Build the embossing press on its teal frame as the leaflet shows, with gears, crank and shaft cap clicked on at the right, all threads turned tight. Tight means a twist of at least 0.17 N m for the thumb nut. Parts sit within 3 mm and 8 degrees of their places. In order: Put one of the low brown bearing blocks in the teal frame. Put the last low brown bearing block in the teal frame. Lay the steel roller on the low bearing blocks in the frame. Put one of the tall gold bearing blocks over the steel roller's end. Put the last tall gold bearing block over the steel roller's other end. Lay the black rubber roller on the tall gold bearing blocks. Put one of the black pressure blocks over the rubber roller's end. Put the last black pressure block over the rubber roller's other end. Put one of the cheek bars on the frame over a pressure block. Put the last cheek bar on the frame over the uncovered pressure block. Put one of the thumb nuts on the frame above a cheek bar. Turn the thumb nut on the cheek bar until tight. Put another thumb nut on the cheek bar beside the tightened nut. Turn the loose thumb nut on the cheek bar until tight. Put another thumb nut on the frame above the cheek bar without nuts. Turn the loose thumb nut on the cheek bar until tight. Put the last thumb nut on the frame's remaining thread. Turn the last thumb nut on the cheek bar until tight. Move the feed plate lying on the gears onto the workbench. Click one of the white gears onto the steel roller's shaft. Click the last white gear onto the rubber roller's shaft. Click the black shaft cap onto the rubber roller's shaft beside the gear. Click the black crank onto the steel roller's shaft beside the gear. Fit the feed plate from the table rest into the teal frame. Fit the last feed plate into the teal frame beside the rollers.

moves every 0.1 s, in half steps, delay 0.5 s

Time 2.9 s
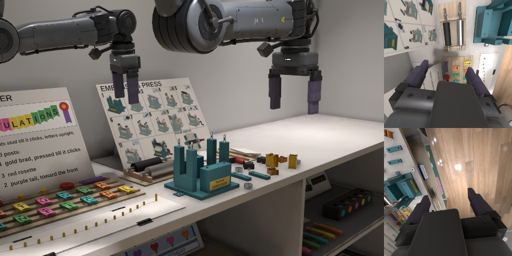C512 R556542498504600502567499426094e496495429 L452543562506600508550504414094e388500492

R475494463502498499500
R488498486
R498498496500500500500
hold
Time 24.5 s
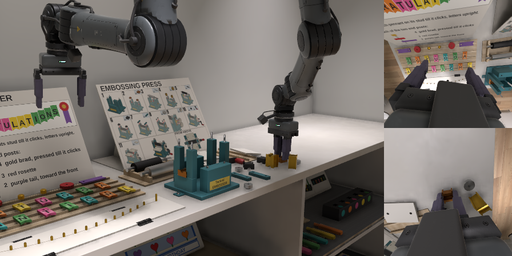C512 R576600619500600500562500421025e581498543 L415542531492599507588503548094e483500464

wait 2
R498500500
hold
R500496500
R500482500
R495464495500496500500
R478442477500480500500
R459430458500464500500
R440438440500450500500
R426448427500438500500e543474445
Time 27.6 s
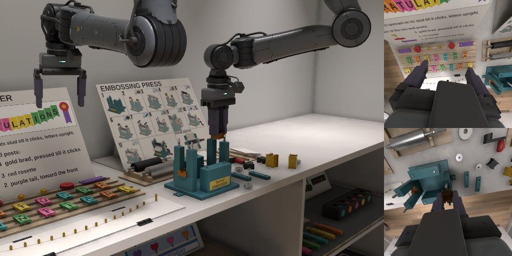C512 R518567561501600500570500571025e604491552 L415542531492599507588503548094e483500464

R500506500500500502500
R500508502
R500508502
R500506500
R500504500
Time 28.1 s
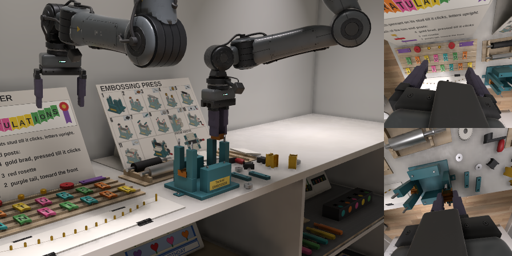C512 R518567561501600500570500571025e604491553 L415542531492599507588503548094e483500464

hold
hold
R500514502e494502519
R500528500
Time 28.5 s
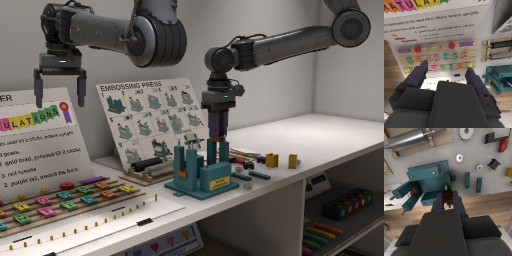C512 R518569561500600499571500571025e604491554 L415542531492599507588503548094e483500464

R500540500
R500550500
R498552500
R500548500
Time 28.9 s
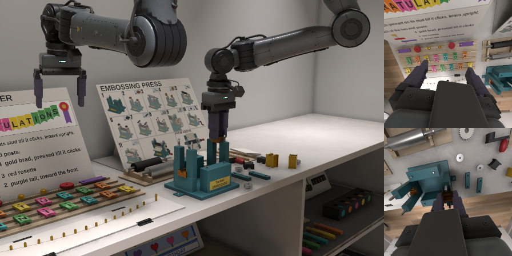C512 R518570561500600500571500571025e603492557 L415542531493599507588503548094e483500464

R500536502
R500522502
hold
R500502502
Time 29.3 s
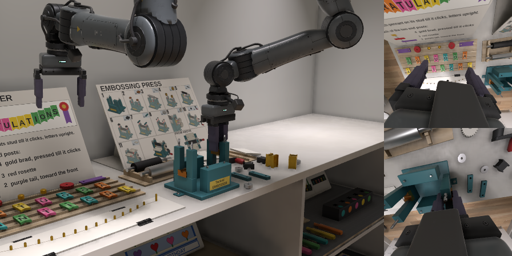C512 R518581561500600500570500571025e600492564 L415542531492599507588503548094e483500464

hold
hold
R500500502500500500510
R500500502500500500508
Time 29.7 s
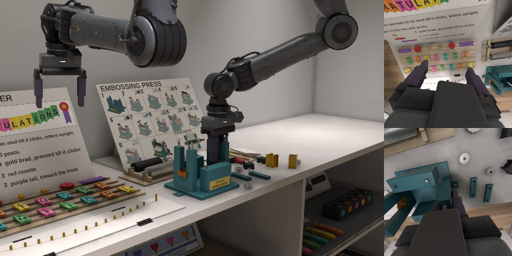C512 R518586561500600499570500571025e599493566 L415542531492599507588503548094e483500464

hold
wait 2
R500500498
hold
hold
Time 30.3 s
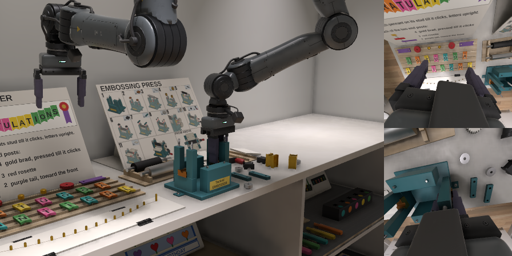C512 R518586561500600499570501571025e599493566 L415542531493599507588503548094e483500464

R500482500
R500462500
R500432498
R496408497500498500513
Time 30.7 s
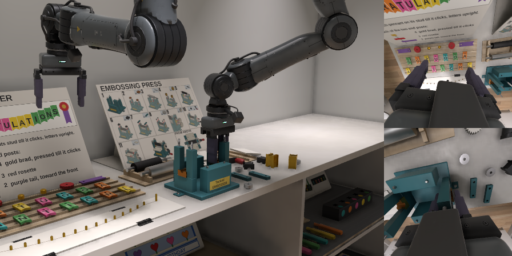C512 R518586561500600499570501571033e599493566 L415542531492599507588503548094e483500464

R490404500500488500500
R478414506500476500500
R459452512500452498500
R438494517502430498500
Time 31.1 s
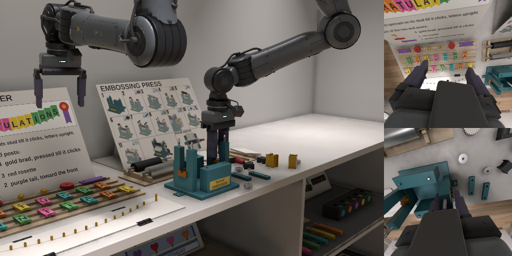C512 R518578561500600499570501571033e602492562 L415542531493599507588503548094e483500464

R423524522502416500500
R421542521500410500500
R417550519500410500500
R417552519500410500500e406506606
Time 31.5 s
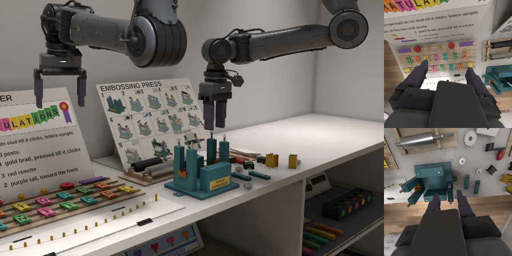C512 R513561562500600499554501584046e597494545 L415542530493599507588503548094e483500464

R421552519500410500500e403492612
R425550518500416502500
R440546515500432500500
R459540511498454500500
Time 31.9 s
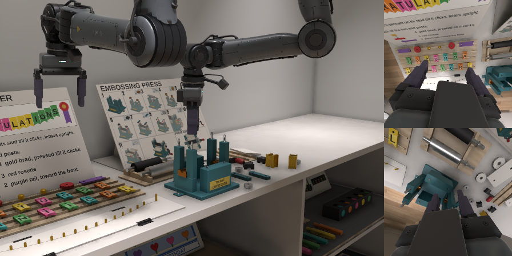C512 R495569567500600500490500599046e578499559 L415542531492599507588503548094e483500464

R479530504498476502500
R496520501
hold
R500502500
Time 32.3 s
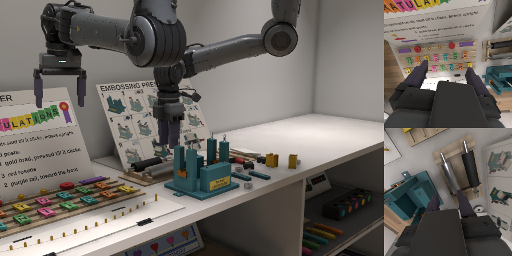C512 R479580571500600501433500574046e557496580 L415542531492599507588503548094e483500464

hold
hold
hold
hold
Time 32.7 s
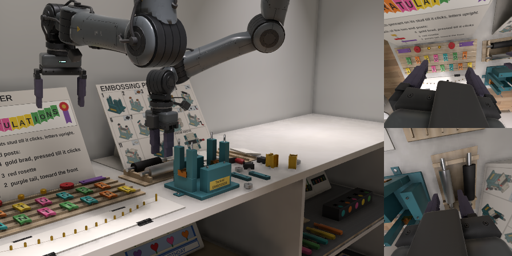C512 R477585571500600500425500567046e553494583 L415542531492599507588503548094e483500464

R500514500
R500530500
R500544500
R500550500
R500540500
R498524500
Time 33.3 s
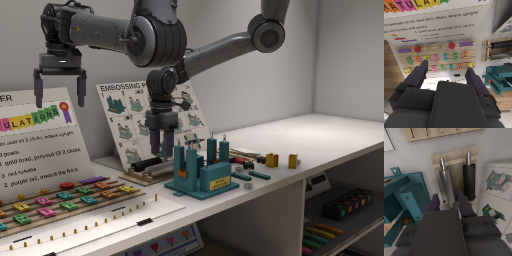C512 R477586572500600500425500567046e552494583 L415542531492599507588503548094e483500464

R498512502
hold
hold
R500500500500500500460
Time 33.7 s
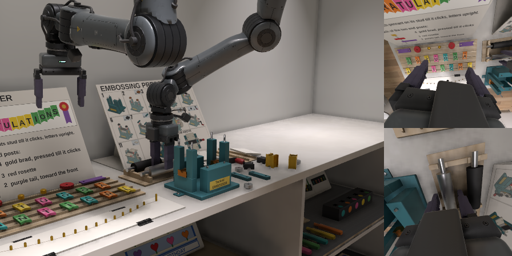C512 R477596572500600500426500567046e549494583 L415542531492599507588503548094e483500464

R502500500500500500460
R500500500500500500460
hold
hold
R500498500500500500461
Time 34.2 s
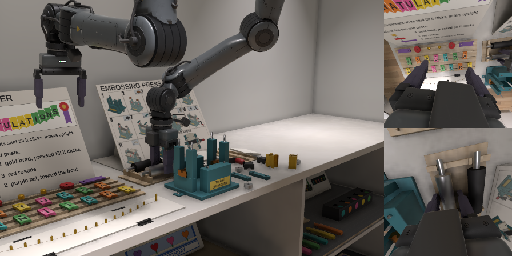C512 R476598572500600500425500567046e548494582 L415542531492599507588503548094e483500464

hold
hold
hold
hold
hold
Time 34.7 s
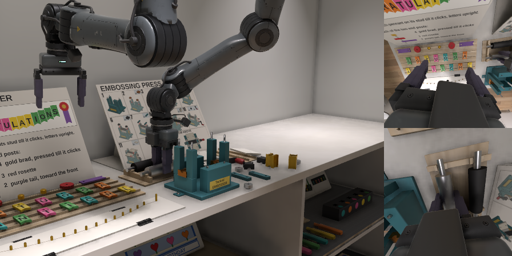C512 R477598572500600500425500567032e548494582 L415542531493599507588503548094e483500464

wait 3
R500498500
hold
hold
R500480500
R503460496
R508432491
R519404483500502500500
R540400471
R556410462
R566420452500502500500e566526399
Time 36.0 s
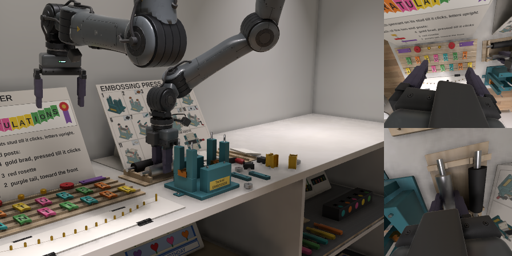C512 R477595571500600500426500567032e550494583 L415542531493599507588503548094e483500464

R569426450500504500500e572522347
R573436449e577506333
R575448451500504498500e580488379
R562480461e576486474
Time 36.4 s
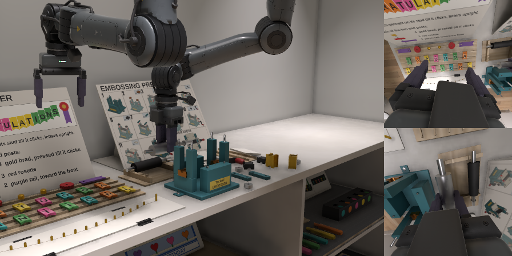C512 R484576566499600500426500567032e563498576 L415542531493599507588503548094e483500464

R542518471e557492562
R519562483e521494634
R508590491498500500500e489488655
R506586501e476486614
